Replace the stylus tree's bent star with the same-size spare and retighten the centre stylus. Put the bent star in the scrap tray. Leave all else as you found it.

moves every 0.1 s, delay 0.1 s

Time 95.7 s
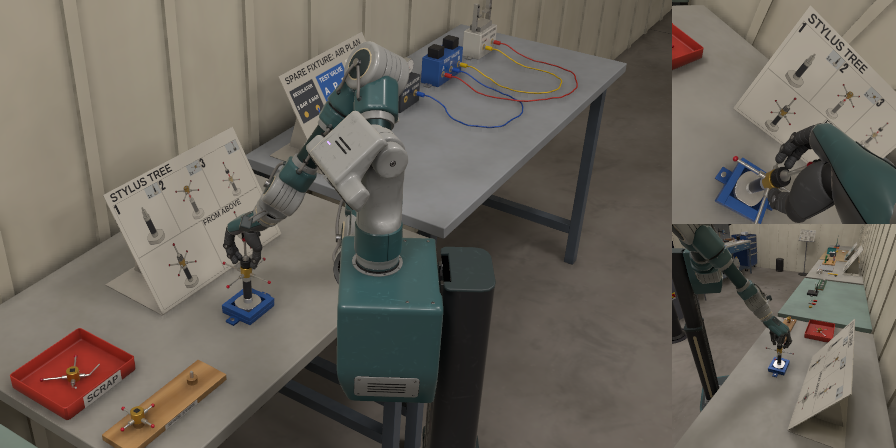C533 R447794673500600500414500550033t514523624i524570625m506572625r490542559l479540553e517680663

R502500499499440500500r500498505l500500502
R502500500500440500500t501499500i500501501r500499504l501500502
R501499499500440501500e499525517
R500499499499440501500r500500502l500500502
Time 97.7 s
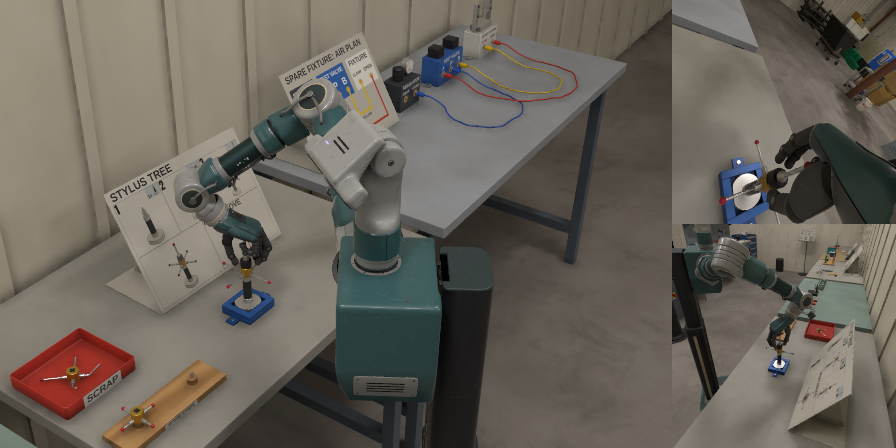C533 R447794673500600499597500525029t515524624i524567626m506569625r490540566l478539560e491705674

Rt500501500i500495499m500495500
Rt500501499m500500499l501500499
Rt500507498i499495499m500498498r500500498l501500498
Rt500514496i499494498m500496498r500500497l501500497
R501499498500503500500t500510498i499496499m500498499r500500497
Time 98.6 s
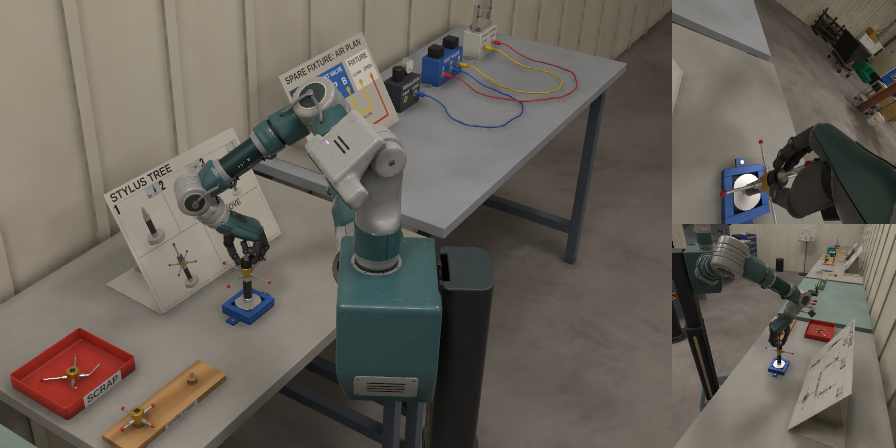C533 R447794673500600500597500524017t515529624i524560625m507562625r490540562l479539556e491704673

R502500499500558500500
R502500498501559500500t502511497i499494498r500501497l500501498
R502500498501559501500t502512497m499495498l500501498
R501500498501557500500t503514496i499493498
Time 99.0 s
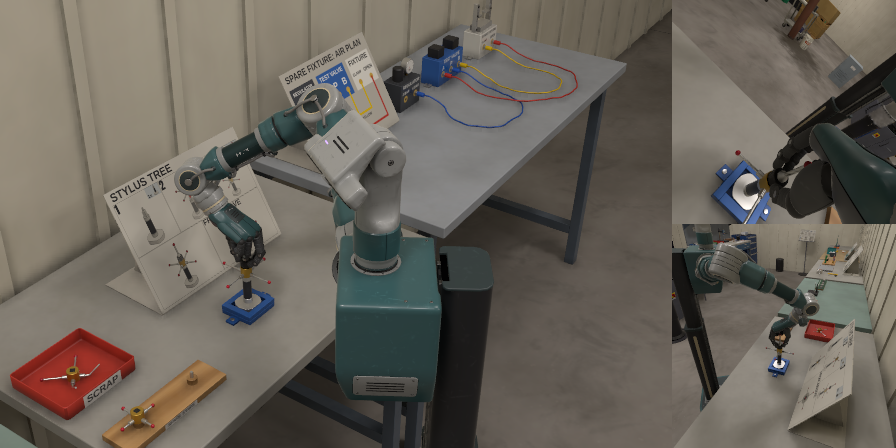C533 R447794673500600500587500450017t514529624i524560625m507562625r490540559l479540553e494709676

R501500498500554500500r499501499l500501499e534511507
R501500497500551500500m500495498e529495501
R501500496501552500500r500501499l500501499
R502500497501555500500
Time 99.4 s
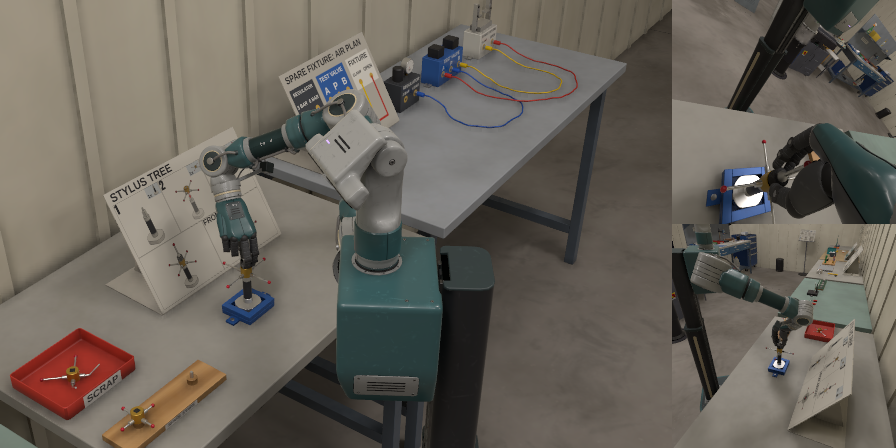C533 R447794673500600499528499404016t515530624i524560625m506562625r490541557l478541552e507712679

R502500497501557500500
R502501498501558500500r499501499
R502501498501559500500
R502501498501559500500
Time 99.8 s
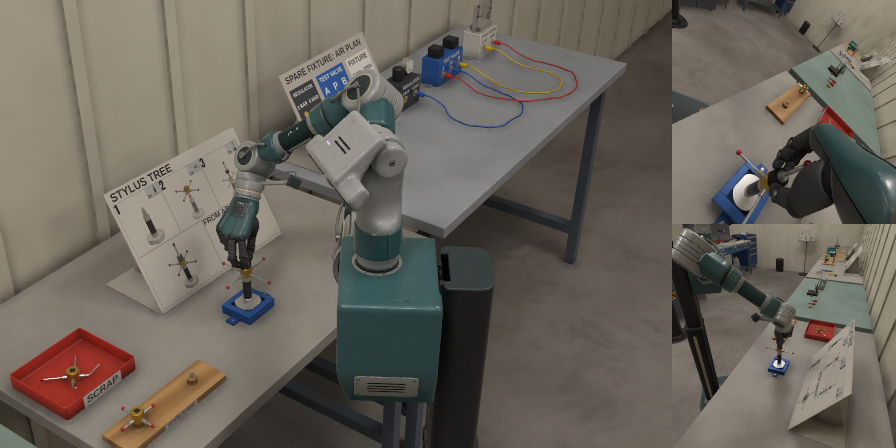C533 R447794673500600500452500412016t515530624i524560625m506561625r490542556l478541551e517698674

R501500497501559500500
R501500497501558500500
R501500497501558500500
R500500497501558500500
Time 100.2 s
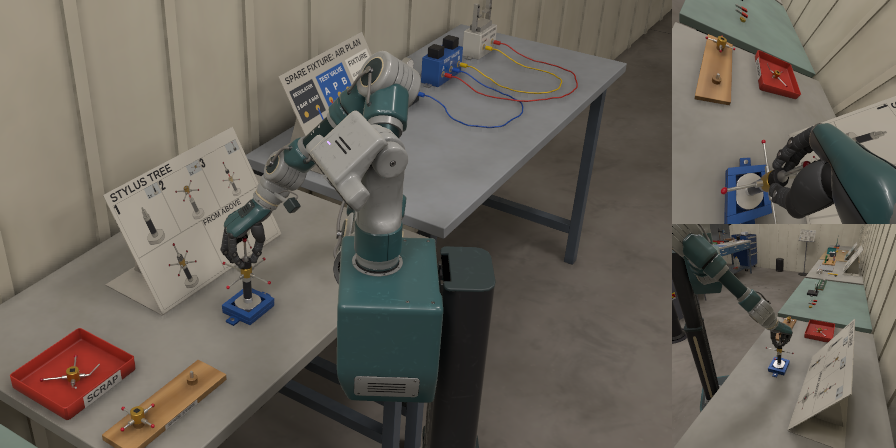C533 R447794673500600500403500476016t515530624i524560625m506562625r489542556l478542551e523686667

R500500498501558499500
R500500498501558499500e472491497
R500500498501558499500
R499500498501558499500t502512497m500496499r500501500e464506505
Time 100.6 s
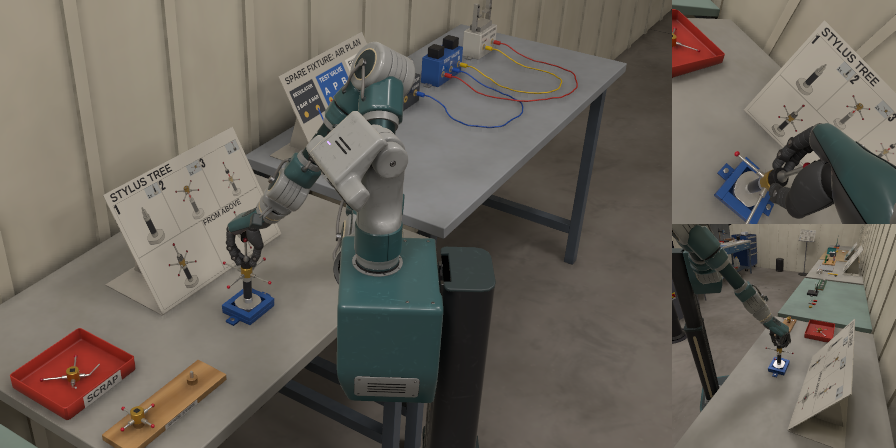C533 R447794674499600499416500554016t515530624i524560626m506562625r489542556l478542551e518680663

R500500498501550499500t501505499i499497499m500498500
R500500497501538499500t500499500i500501500m500500499r500499500e473511506
R500500496500515499500m500501500r500499500
R500500497500490499500t500499500i500502500m500502500
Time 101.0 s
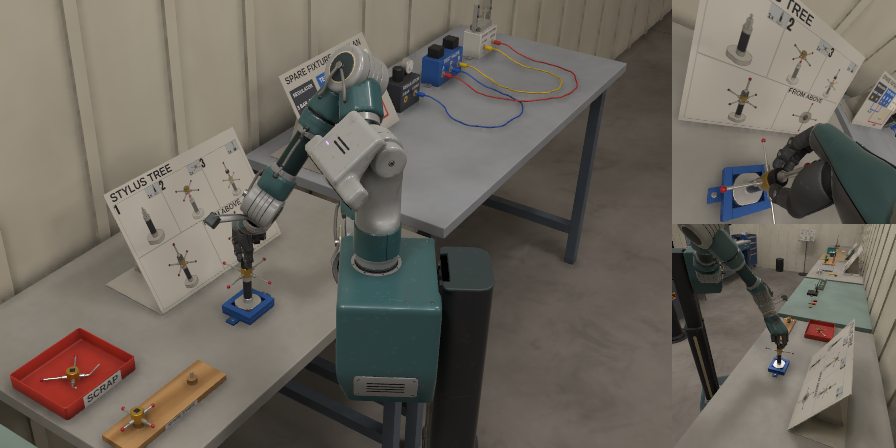C533 R447794673500600500475500597019t515528624i524561626m506563625r490542556l478542551e505683665

R501500498499466500500t500498500i500502500m500502500
R501500498499451501500t500496500i500504500m500504500e528491494
R501499497499443501500t500493500i500511499m500508500r500500503l500500503
R501499496500441500500t500495500m500507500r500499504l500499503
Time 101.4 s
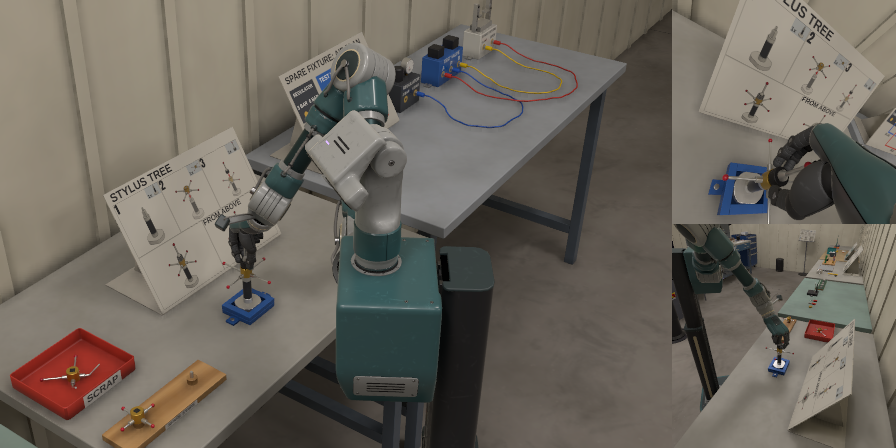C533 R447794673500600500440500580023t515526624i524564626m506566625r490542556l478542551e512681664

R501500498500440501500i499506500r500498507l501498506
R501500499500440501500m500501500r500499505l500499504
R502500499499440501500r500500504
R502500499499440500500i500499500r500500502l500500502
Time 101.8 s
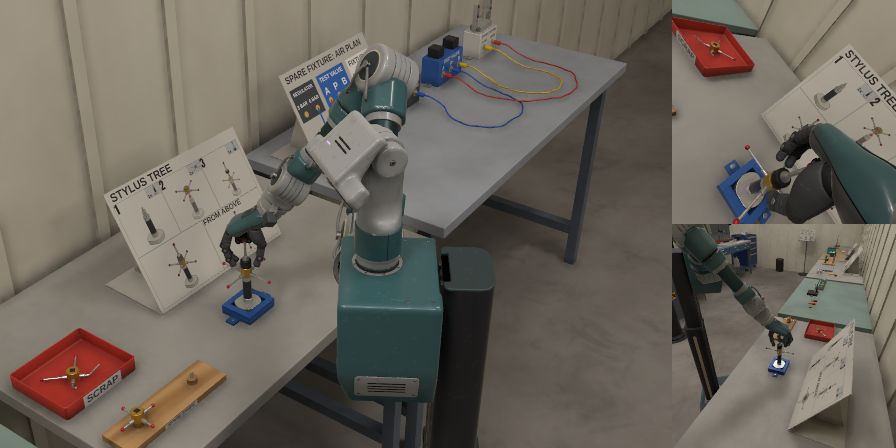C533 R447794673500600500401500511036t515521624i524573625m506572625r490540563l478540556e522682665

R501500499499440500500r500500502e494529519
R500500500500441500500r500500502
R501500500500441500500l501500501
R501499500499441500500
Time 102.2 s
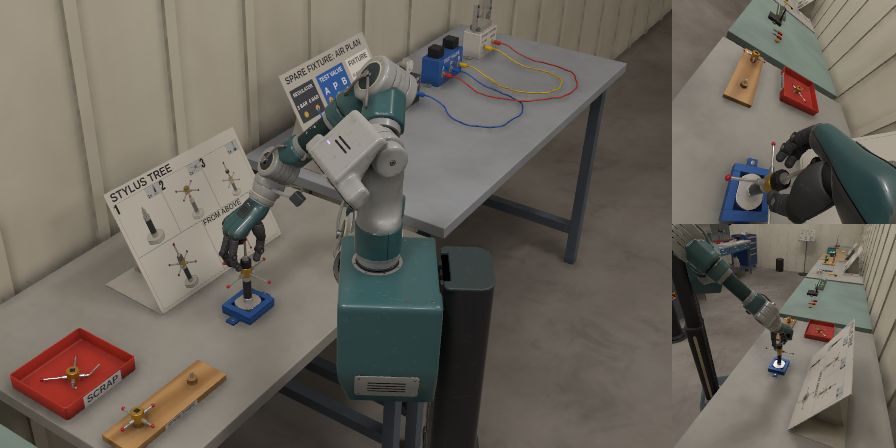C533 R447794673500600500424500435036t515521624i524572625m506572625r490540565l478540558e521692671

R500499500499441500500
R500499500499441500500l500499501
R500500500499448500500e483549514
R500499500500458500500
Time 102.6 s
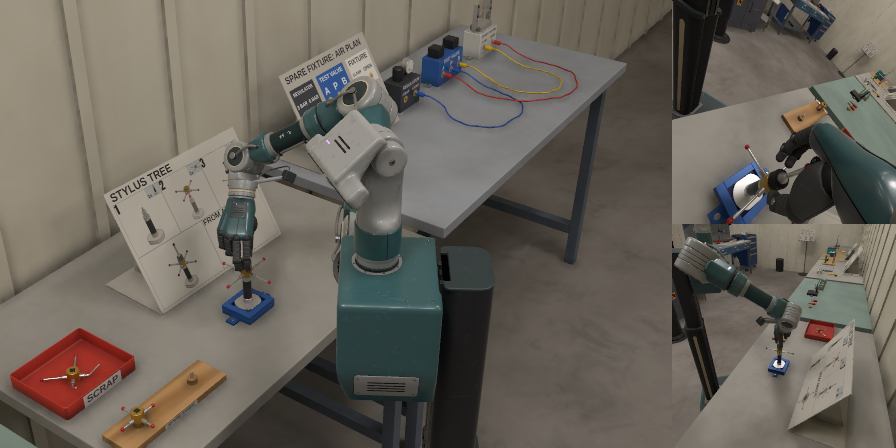C533 R447794673500600500506500400036t515521624i524572625m506572625r490540566l479539560e511711679

R501499500500465500500
R502498500500466500500e478506500
R503499500500457499500
R501499498500447500500
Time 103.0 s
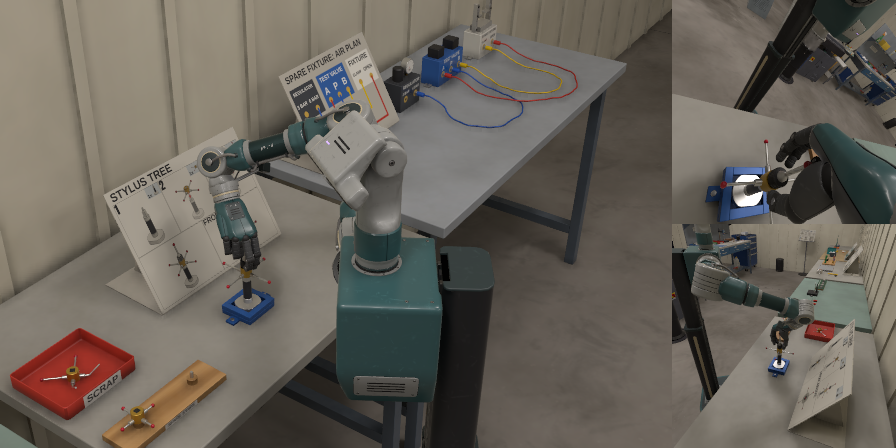C533 R447794673500600499548500412036t515521624i524572625m506572625r490540566l478539560e506718680

R500499497499442500500
R500499499499442500500
R501498499500442500500
R502499499500444500500t500503500i500497500m500497500
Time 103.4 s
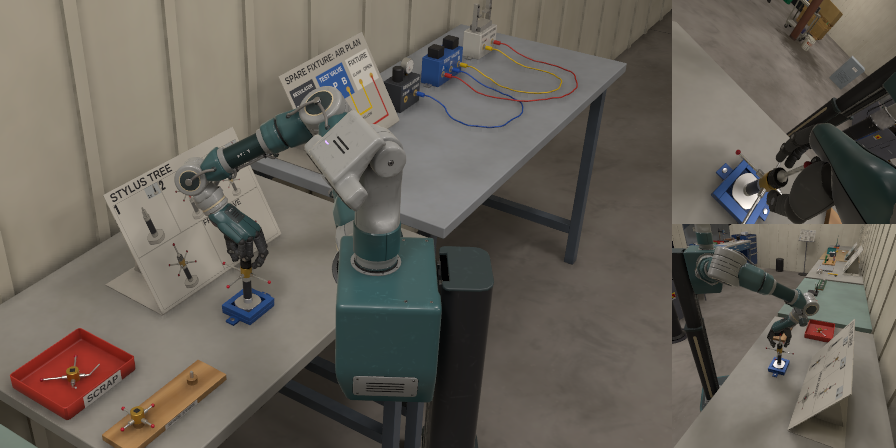C533 R447794673500600500596500471036t515521624i524572625m506572625r490540566l478539560e493709676

R501498499500454500500t500509500i500491500m500491500
R501499499500466500500t500512500i500488500m500488500
R500499499500482500500t501503500i500498500m500499500l501500499
Rt501506498i499499499m500499499r500500498l501501498
